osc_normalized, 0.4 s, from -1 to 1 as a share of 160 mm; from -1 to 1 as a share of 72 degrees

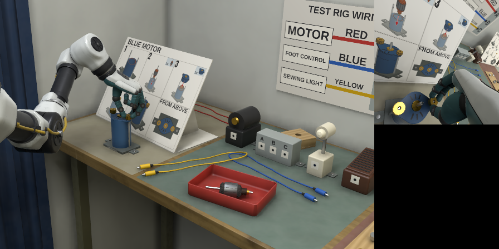R 625 -325 979, 0 0 -100, 26 -97 0, 10, tips 11 33 124, 24 57 125, 6 59 125, -10 42 56, -22 41 51. Base. Camera -664 -590 1477, 92 7 -38, 8 -100 2

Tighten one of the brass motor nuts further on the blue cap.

[0.002, -0.001, -0.005, 0.000, 0.000, 0.000, 0.79, -0.059, -0.182, 0.069, 0.021, 0.097, 0.036, 0.006, 0.092, 0.043, 0.000, 0.000, 0.000, 0.000, 0.000, 0.000, 0.000, 0.000, 0.000]
